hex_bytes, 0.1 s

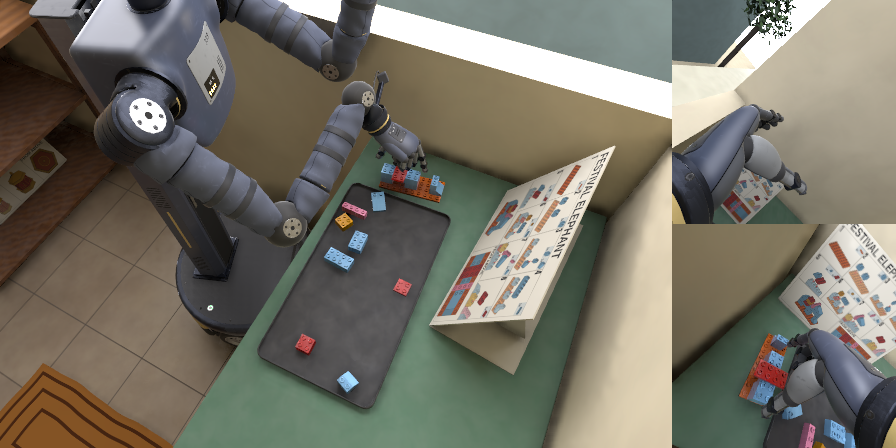R 114 909 736, 1 100 5, 92 1 -39, 72, tips 15 -12 123, 15 106 123, 6 44 74, -10 41 66, -21 39 60. L 184 426 716, 16 1 -99, -99 -5 -16, 96, tips 15 12 123, 21 -106 124, 4 -106 125, -13 -107 122, -28 -104 102. Camera 1785, -5 85 53, 100 5 0

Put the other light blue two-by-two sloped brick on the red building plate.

7B88097DC80080080046B8028408077FE7C180B800800800800800800800800800800800800800800800000800800800800800800800800800800800800800800800
